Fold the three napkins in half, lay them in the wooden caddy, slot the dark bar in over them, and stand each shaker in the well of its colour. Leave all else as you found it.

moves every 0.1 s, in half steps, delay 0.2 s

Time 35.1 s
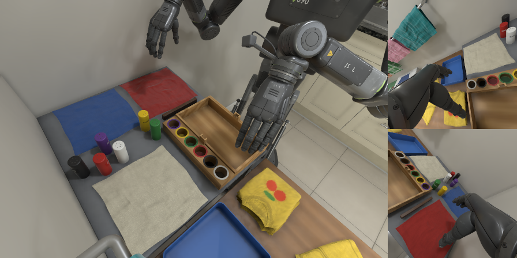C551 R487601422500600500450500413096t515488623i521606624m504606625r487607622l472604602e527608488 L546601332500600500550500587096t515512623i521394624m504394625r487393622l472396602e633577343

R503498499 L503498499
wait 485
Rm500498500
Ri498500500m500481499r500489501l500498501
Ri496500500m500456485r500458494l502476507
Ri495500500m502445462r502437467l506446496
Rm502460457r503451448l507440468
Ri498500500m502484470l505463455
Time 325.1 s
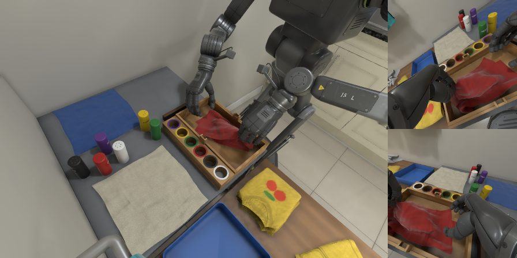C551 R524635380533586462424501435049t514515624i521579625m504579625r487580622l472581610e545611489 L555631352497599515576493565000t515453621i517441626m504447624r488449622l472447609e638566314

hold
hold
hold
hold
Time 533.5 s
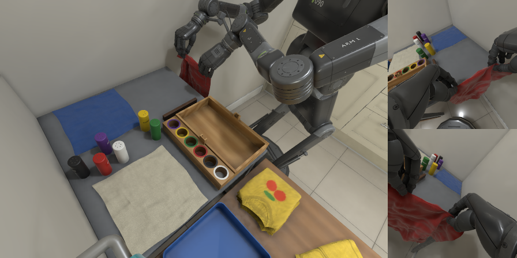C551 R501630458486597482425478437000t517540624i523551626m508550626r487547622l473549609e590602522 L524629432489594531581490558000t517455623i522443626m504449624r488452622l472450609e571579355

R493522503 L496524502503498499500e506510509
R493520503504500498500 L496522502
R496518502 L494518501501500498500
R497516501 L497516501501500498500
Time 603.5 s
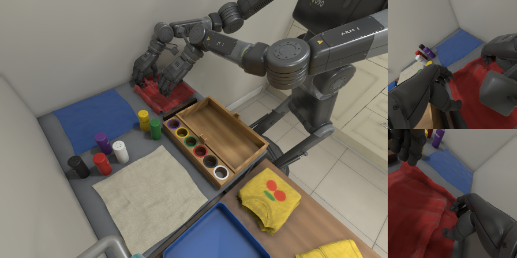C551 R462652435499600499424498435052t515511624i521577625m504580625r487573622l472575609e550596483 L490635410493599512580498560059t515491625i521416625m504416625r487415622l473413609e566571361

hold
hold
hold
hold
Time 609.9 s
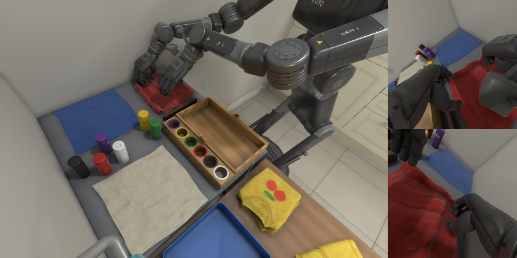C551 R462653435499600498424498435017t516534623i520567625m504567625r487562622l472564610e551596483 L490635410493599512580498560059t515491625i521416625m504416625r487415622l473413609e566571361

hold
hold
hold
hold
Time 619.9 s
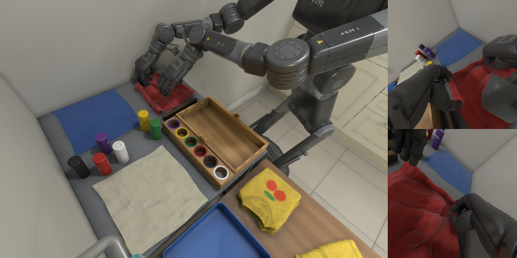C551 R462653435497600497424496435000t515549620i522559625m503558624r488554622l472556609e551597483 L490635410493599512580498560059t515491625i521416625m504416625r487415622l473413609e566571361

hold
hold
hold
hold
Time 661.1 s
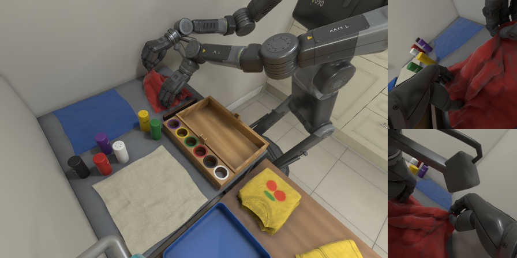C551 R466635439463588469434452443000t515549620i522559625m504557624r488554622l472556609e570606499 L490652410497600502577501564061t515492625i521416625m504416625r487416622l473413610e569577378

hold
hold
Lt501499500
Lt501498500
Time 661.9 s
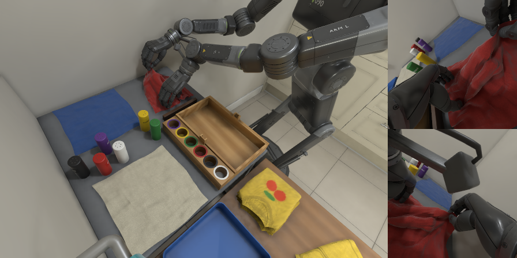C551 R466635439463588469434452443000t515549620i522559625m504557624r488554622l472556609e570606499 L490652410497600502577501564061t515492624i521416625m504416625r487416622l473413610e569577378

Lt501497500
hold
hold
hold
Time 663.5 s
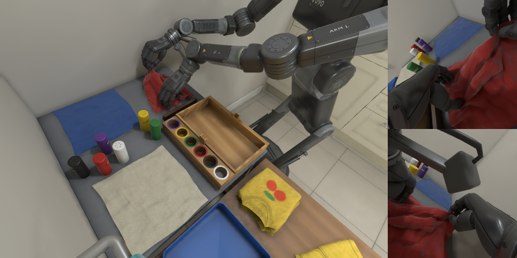C551 R466635439463588469434452443000t515549620i522559625m504557624r488554622l472556609e570606499 L490652410497600502577501564060t515491625i521416625m504416625r487416622l473413610e569577378

hold
hold
hold
hold
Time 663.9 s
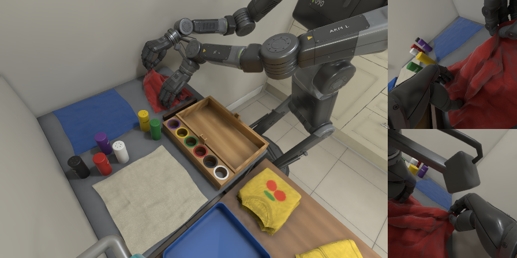C551 R466635439463588469434452443000t515549620i522559625m504557624r488554622l472556609e570606499 L490652410497600502577501564060t515491625i521416625m504416625r487416622l473413610e569577378

Lt503496500
hold
hold
hold
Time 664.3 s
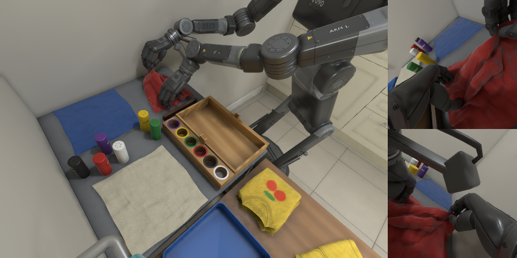C551 R466635439463588469434452443000t515549620i522559625m504557624r488554622l472556609e570606499 L490652410497600502577501564060t515491625i521416625m504416625r487416622l473413610e569577378

hold
hold
hold
hold
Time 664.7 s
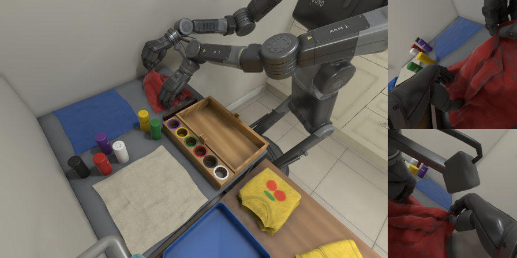C551 R466635439463588469434452443000t515549620i522559625m504557624r488554622l472556609e570606499 L490652410497600502577501564060t515491624i521416625m504416625r487416622l473413610e569577378

hold
hold
hold
hold
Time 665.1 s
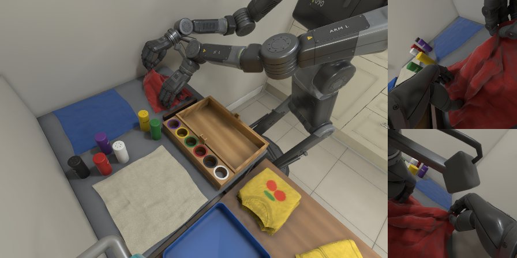C551 R466635439463588469434452443000t515549620i522559625m504557624r488554622l472556609e570606499 L490652410497600502577501564060t515491624i521416625m504416625r487416622l473413610e569577378

hold
hold
hold
hold
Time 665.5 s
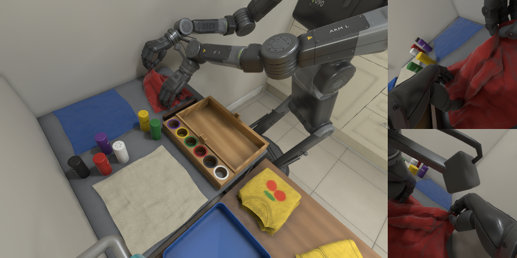C551 R466635439463588469434452443000t515549620i522559625m504557624r488554622l472556609e570606499 L490652410497600502577501564060t515491624i521416625m504416625r487416622l473413610e569577378

Lt503496499
hold
hold
hold
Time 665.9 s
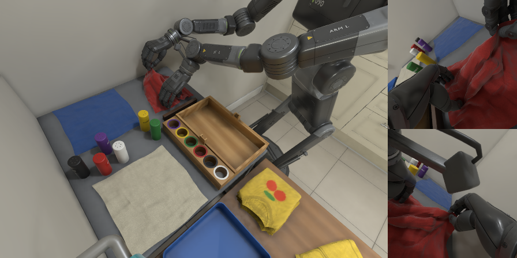C551 R466635439463588469434452443000t515549620i522559625m504557624r488554622l472556609e570606499 L490653410497600502577501564060t515491624i521416625m504416625r487416622l473413610e569577378

hold
Lt502495501
hold
hold
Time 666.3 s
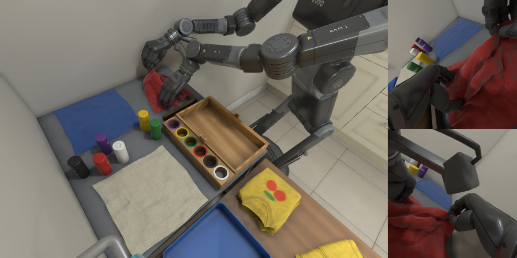C551 R466635439463588469434452443000t515549620i522559625m504557624r488554622l472556609e570606499 L490653410497600501577502564060t515491624i521416625m504416625r487416622l473413610e570577378

hold
hold
hold
Lt502496500
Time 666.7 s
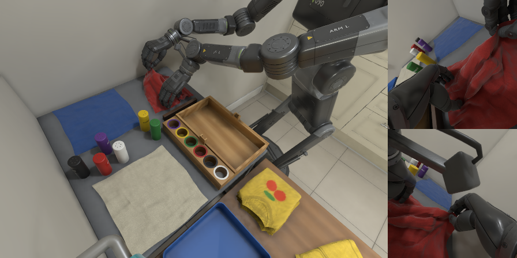C551 R466635439463587469434452443000t515549620i522559625m504557624r488554622l472556609e570606499 L490652410497600502577501564059t515490624i521416625m504415625r487416622l473413610e569577378

Lt502496501
hold
hold
Lt502497500
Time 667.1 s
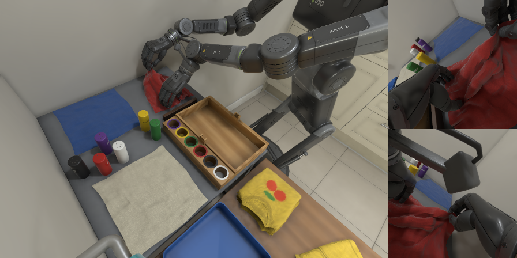C551 R466635439463588469434452443000t515549620i522559625m504557624r488554622l472556609e570606499 L490652410497600502577501564059t515490625i521416625m504416625r487416622l473413610e569577378

hold
hold
hold
hold
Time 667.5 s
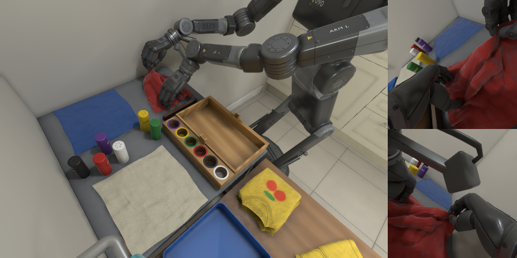C551 R466635439463588469434452443000t515549620i522559625m504557624r488554622l472556609e570606499 L490652410497600502577501564059t515490625i521416625m504416625r487416622l473413610e569577378

hold
Lt502498500i500501500r500501500l500499500
L504504498t501496500i500502500m500501500r500504500l500505500
L506504499t501486499i500508500m500504500r500506500l500507500
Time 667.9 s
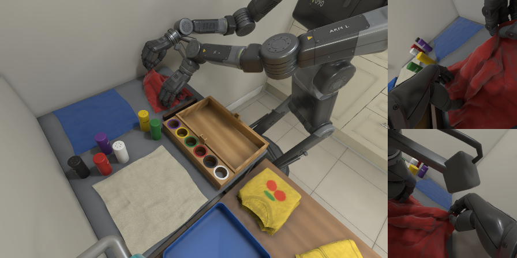C551 R466635439463588469434452443000t515549620i522559625m504557624r488554622l472556609e570606499 L490652410497600502577501564059t515490625i521416625m504416625r487416622l473413610e569577378

Lt502473496i499514499m500507499
Lt503464491i499518497m500511498r500504500l500503499
Lt503467491i500516497m500512498r500507500l500506500
Lt501487496m500511499r500510500l500510500
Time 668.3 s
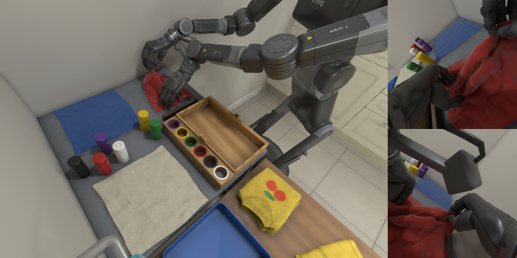C551 R466635439463587469434452443000t515549620i522559625m504557624r488554622l472556609e570606499 L491653411497600502577501564036t516476623i521427625m504421625r487421622l473420610e570577378

Lt499504503i500502500m500508500r500510500l500510500
Lt498511505i500499501m500505501r500508500l500508500
Lt498511505i500498502r500506500l500506500
R503496499 Lt499508503i500498502r500504500
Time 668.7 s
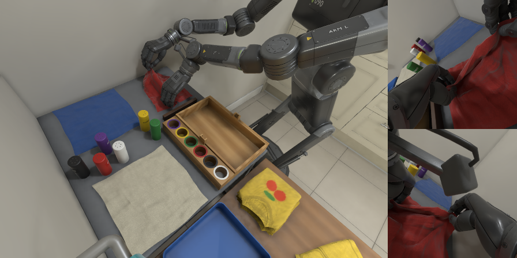C551 R466635439463588469434452443000t515549620i522559625m504557624r488554622l472556609e570606499 L490653410496600501577502564007t517457619i521439623m504431624r487432622l473430609e570577378

Lt500506502i500498501r500501500l499501500
Lt500508502i500494501m500499501r500495500l499495500
Lt500513502i500490501m500496501r500490500l500490500
Lt499514502i500491501m500494501r500490500l500490500
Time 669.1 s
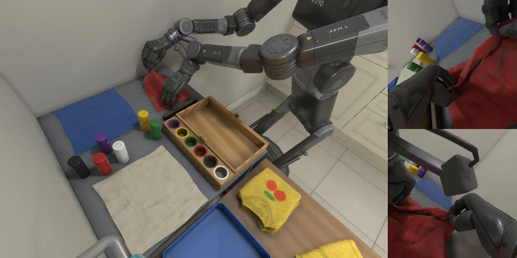C551 R466635439463588469434452443000t515549620i522559625m504557624r488554622l472556609e570606499 L490653410496600501577503564017t516466623i521436625m504431625r487436622l472434609e570577378

Lt499515501i500493500
Lt499515501m500495500
Lt500515501i500499500
Lt500514501m499496500
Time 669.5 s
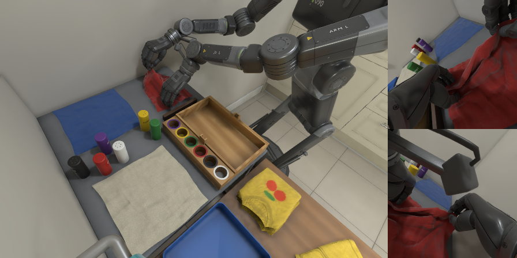C551 R466635439463588469434452443000t515549620i522559625m504557624r488554622l472556609e570606499 L490653410496600501577502564032t515474623i521426625m504427625r487426622l472424610e570577378

Lt500503501m500499500r500504499l500504500
Lt500492500i500504500m500503500r500505499
Lt501482497i500509498m500506499
Lt503474493i500513497m500508499l500502500
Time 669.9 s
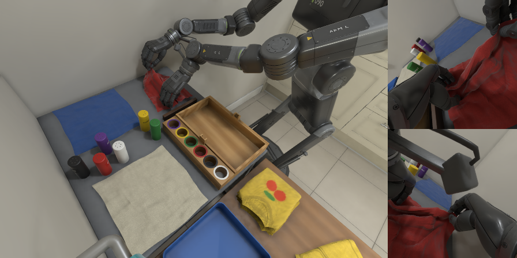C551 R466635439463588469434452443000t515549620i522559625m504557624r488554622l472556609e570606499 L490653410496600501577502564038t515478623i521426625m504424625r487428622l472426610e570577378

L502502497500500500500t503480494m500507499r500503500l500503500
Lt500496499i500503500r500504500l500505500
Lt499505503r500504500
Lt499509504i500497502m500502501r500502500l500502500
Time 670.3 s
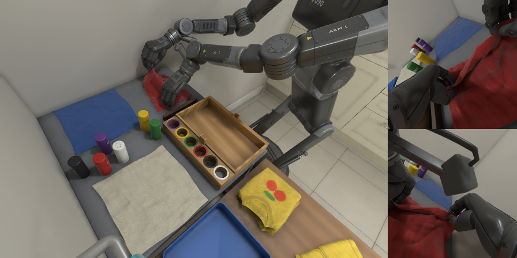C551 R466635439463588469434452443000t515549620i522559625m504557624r488554622l472556609e570606499 L490653410496600501577502564005t517455618i521438623m504430624r487432621l472429610e570577378

Lt499512504i500497501r500499500l500499500
Lt499513503i500496501l500498500
L504502500t499510502
Lr500499500
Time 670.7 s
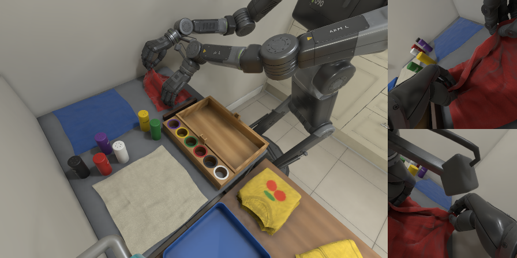C551 R466635439463587469434452443000t515549620i522559625m504557624r488554622l472556609e570606499 L490653410496600501577502564017t516466623i521435625m504431625r487434621l472432610e570577378

Lt499507502
Lt499508502m500501501
Lt499509502
Lt499510501
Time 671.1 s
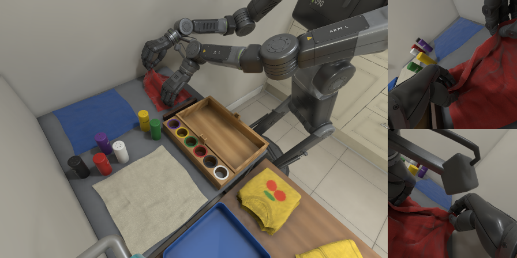C551 R466635439463588469434452443000t515549620i522559625m504557624r488554622l472556609e570606499 L490653410496600501577502564021t515469623i521433625m504432625r487432621l472430610e570577378

Lt499510501m500501500
L506504502t499510501
hold
hold
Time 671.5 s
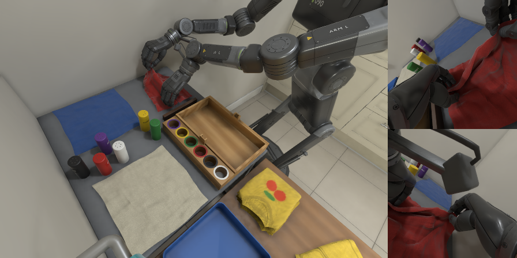C551 R466635439463588469434452443000t515549620i522559625m504557624r488554622l472556609e570606499 L490652410496600501577502564024t515473624i521433625m504433625r487432621l472430610e569577378

Lt499508501
hold
Lt500509501
hold
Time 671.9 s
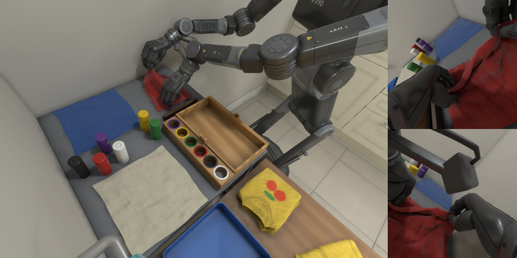C551 R466635439463588469434452443000t515549620i522559625m504557624r488554622l472556609e570606499 L490652410496600501577502564025t515473624i521433625m504433625r487432621l472430610e569577378

hold
Lt500499500i500501500m500501500r500505500l500505500
Lt501493499i500503499m500502499
Lt501488498i500506499m500504499
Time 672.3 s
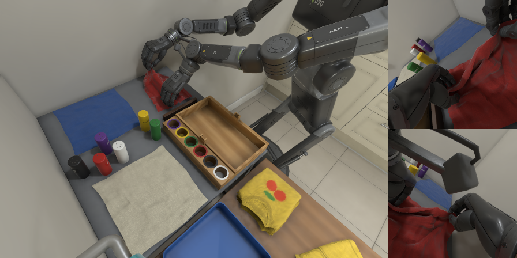C551 R466635439463588469434452443000t515549620i522559625m504557624r488554622l472556609e570606499 L490652410496600501577502564026t515474624i521433625m504433625r487432621l472430610e569577378

Li500504499r500502500
Lt501493499r500502500l500502500
Lt500499500m500502500r500503500l500503500
Lt500503501i500499501
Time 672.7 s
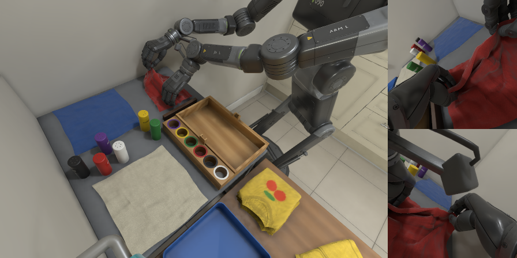C551 R466635439463588469434452443000t515549620i522559625m504557624r488554622l472556609e570606499 L490653410496600501577502564012t516464622i521438624m504436624r487438621l472435610e570577378

Lt500504501m500501501l500502500
Lt500505501i500499501r500501500
L504502500500500500500r500501500l500501500
Ll500501500
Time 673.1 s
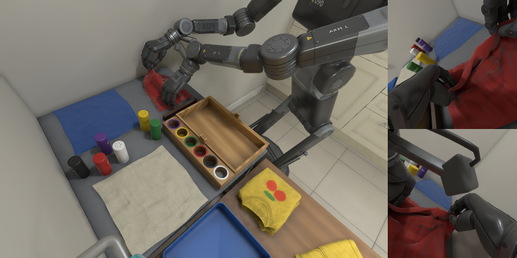C551 R466635439463588469434452443000t515549620i522559625m504557624r488554622l472556609e570606499 L490653410496600501577502564013t516466623i521438625m504437624r487440621l472438610e570577378

Lr500501500
Lt499503501
hold
hold
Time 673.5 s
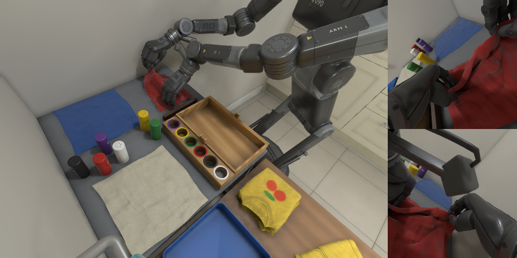C551 R466635439463588469434452443000t515549620i522559625m504557624r488554622l472556609e570606499 L490653410496600501577503564014t516467623i521438625m504437625r487441621l473439610e570577379

hold
hold
hold
Lt500504501
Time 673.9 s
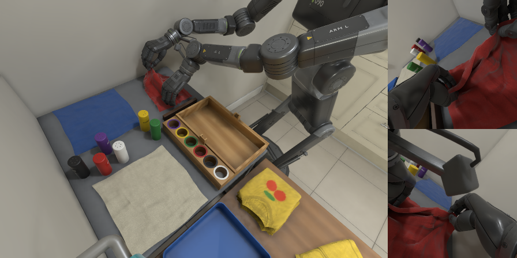C551 R466635439463588469434452443000t515549620i522559625m504557624r488554622l472556609e570606499 L490653410496600501577502564014t516467623i521437625m504437625r487442621l473439610e570577379

hold
hold
hold
hold
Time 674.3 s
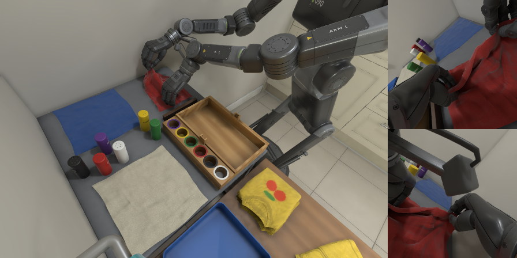C551 R466635439463588469434452443000t515549620i522559625m504557624r488554622l472556609e570606499 L490653410496600501577502564014t516467623i521437625m504437625r487442621l473439610e570577379

hold
hold
hold
hold
